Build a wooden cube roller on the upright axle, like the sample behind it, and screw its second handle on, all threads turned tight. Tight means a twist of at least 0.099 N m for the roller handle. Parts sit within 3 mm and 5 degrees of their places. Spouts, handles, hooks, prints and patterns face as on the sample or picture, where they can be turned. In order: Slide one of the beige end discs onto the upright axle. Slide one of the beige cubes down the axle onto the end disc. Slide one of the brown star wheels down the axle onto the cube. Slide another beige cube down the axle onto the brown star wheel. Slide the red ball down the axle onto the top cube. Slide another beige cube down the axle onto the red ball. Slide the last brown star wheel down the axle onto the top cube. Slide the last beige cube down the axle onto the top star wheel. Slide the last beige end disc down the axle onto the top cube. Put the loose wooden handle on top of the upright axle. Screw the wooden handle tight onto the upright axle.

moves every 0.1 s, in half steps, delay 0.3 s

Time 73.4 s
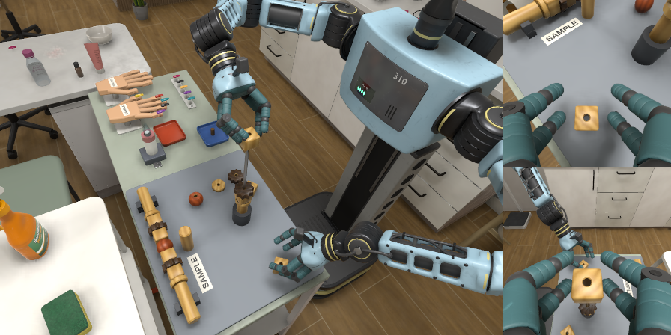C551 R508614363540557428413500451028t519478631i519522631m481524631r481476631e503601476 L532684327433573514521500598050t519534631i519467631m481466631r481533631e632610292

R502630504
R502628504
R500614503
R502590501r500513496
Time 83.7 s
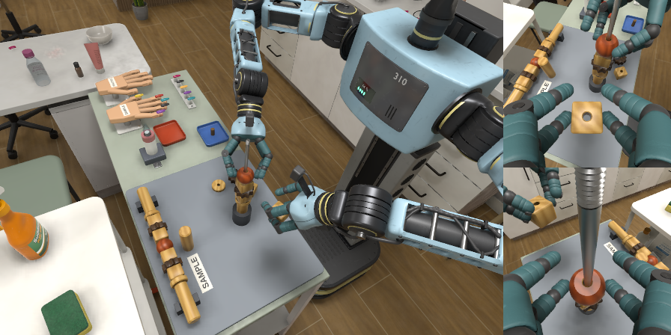C551 R507648368499558418400500501061t519461631i519539631m481528630r481471630e507604489 L522634342452571551573500568029t519523631i519478631m481476632r481524632e622592293

R487596588494488498500m500509501 L455406568498524499500r500493498
R485602580 L462424559498520499500e425460538
R486604576502500501500 L474448540
R487606571505506503500 L487472522499506502500m500508498
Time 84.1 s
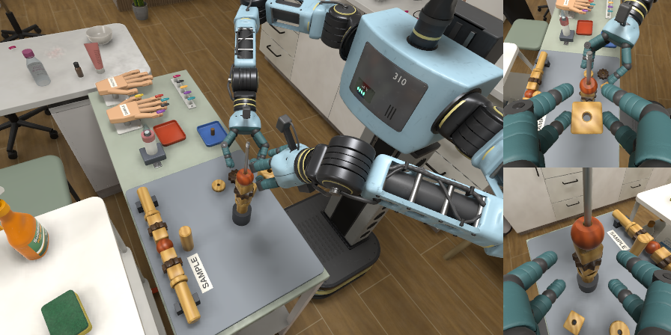C551 R506661384506554416400500493064t519460631i519540631m481537631r481462631e514608502 L514615354463573558585500553029t519523631i519478631m481476631r481524631e606585298

R487596564508510503500 Lr500492498
R492580550509512501500
R493554534507510500500 L502498497500500500500
Lm500509498
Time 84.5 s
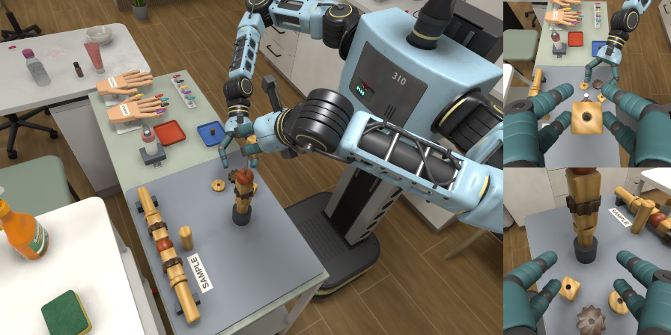C551 R503676395505555416400500494064t519460631i519540631m481540631r481460631e519614508 L510609359467573560587500548029t519523631i519478631m481476631r481524631e600581301

Lr500491498
hold
hold
Lm500510498r500490498
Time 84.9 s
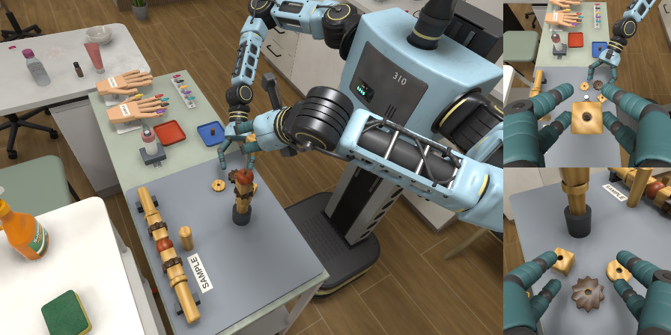C551 R502685400501558418400500499064t519460631i519540631m481540631r481460631e520615509 L510609359467573560588500548029t519523631i519478631m481476631r481524631e600581302

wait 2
L503500500
Lm500511498r500489498
L504500498
Lr500489497
hold
Lm500512497
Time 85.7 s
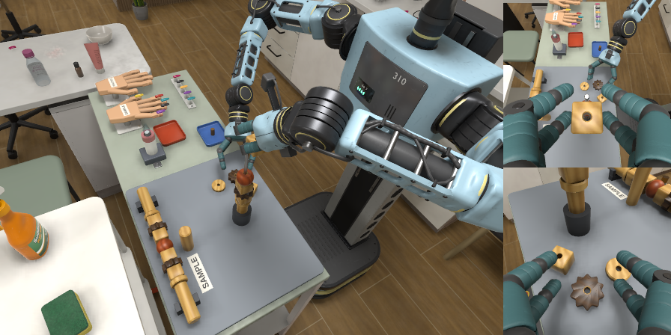C551 R502685400501558418400500499064t519460631i519540631m481540631r481460631e520615509 L510609359467573560588500548029t519523631i519478631m481476632r481524632e600581301

Lr500488497
R502502497 L500500503
R502518497 L492500519m500512496r500488496
R502536497499502502500 L482500536m500513496
R501550498 L479506544
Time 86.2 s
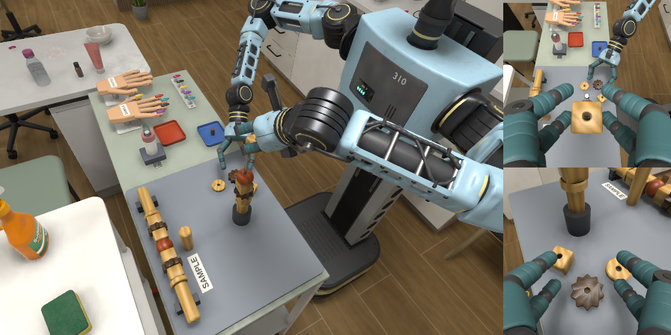C551 R502686400501558418400500499064t519460631i519540631m481540631r481460631e520615509 L510609359467573560588500548029t519523631i519478631m481476632r481523632e600581301

R503550500 L480514539
R503538500 L490520525m500513496
R503520500t500505500i500495500m500494500r500506500 L496526512r500487496
Rt500503500i500496500m500495500r500505500 L503544502
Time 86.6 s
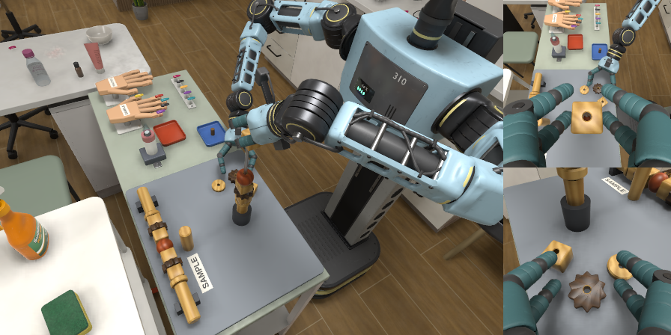C551 R502694400500557418400500500064t519460631i519540631m481540631r481460631e520620507 L506610366467573559588500548029t519523631i519478631m481477632r481524631e596581304

Rt500514498i500478497m500478497r500522497 L503568500m500513495e497524493
R502500501t500505500i500495500m500495500r500505500 L503596500e500532490
Rt500505500i500496500m500496500r500503500 L503614500m500514495
R502496501t500507499i500489497m500485497r500515497 L504608501r500486495
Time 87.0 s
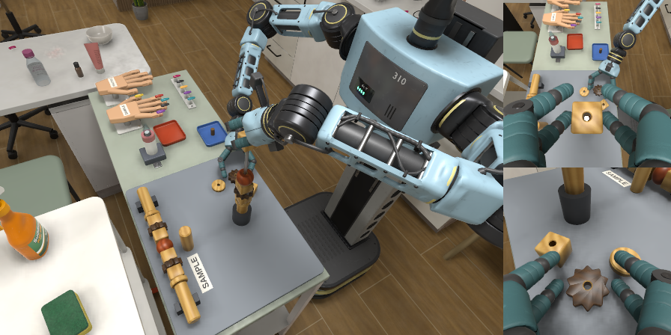C551 R502695399500557418400499500044t519468631i519529631m481531631r481470631e520622506 L506619367467573560588500548029t519523631i519478631m481477631r481524631e595583304

R503490500t500518495i500473491m500470491r500531490 L503588500
R503472500t500499500i500502500m500498500r500501500 L503554500
R503448500r500501500e492462504 L503526500
R502418497500498500500t500490503i500516504 Lr500485496
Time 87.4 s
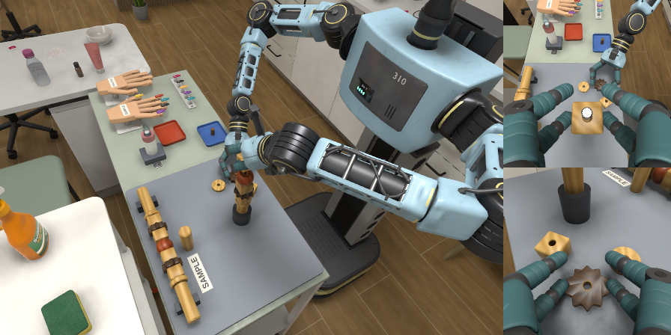C551 R502695400500557418400500500025t519477629i519519629m481530631r481470631e520621506 L506635367467573560588500548029t519523631i519478631m481477631r481524631e594590302

R502392494501494498500 Lt500507500i500493500m500507497r500492497
R502376487503490500500m500497500 Lt500511500i500489500m500502498r500498498
R503370482504488501500r500503500 L506498495m500500498r500500498
R504370473504488501500m500496500r500504500 L516498477t500505500m500499499r500501499
